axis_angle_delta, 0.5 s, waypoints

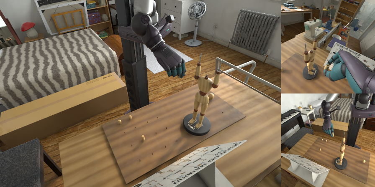R 485 -306 350, 9 33 -94, 97 -25 0, 3, tips 15 35 124, 16 60 125, 7 45 63, -10 43 55, -22 41 51. Base. Camera 764 -793 721, -55 53 -64, 74 67 -8

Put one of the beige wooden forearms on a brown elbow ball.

position: 3.9 8.8 9.6; rotation: -0.01 0.02 1.00 13.9; gripper: 0.0; thumb: 0.1 1.0 -0.3; index: 0.1 -1.0 -0.3; middle: 0.0 0.0 0.0; ring: 0.0 0.0 0.0; little: 0.0 0.0 0.0
